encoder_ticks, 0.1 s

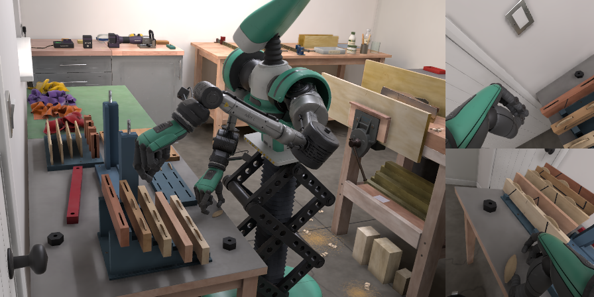R joints 19 0 -63 109 -2 -78 36, 308 186 11, -9 15 -98, 84 54 0, 29, tips 15 16 109, 16 77 110, 6 44 72, -10 41 64, -21 40 58. L joints 70 69 -34 81 71 -74 5, 587 484 304, 11 0 -99, -99 -3 -11, 0, tips 15 -45 119, 25 -48 125, 5 -48 124, -10 -43 56, -22 -42 51. Torso joints 241. Base. Camera 794 1398 737, -36 -86 -36, -93 36 6
2259,2051,1334,3290,2022,1164,2459,29,15,16,109,16,77,110,6,44,72,-10,41,64,-21,40,58,2839,2830,1662,2971,2851,1201,2107,0,15,-45,119,25,-48,125,5,-48,124,-10,-43,56,-22,-42,51,241,0,0,2048

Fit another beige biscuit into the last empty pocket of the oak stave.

2266,2045,1313,3290,1996,1147,2454,36,15,10,113,16,83,114,6,44,75,-10,41,66,-21,40,59,2839,2830,1662,2971,2852,1201,2107,0,14,-38,121,25,-51,126,5,-51,126,-10,-44,55,-22,-43,50,241,0,0,2048
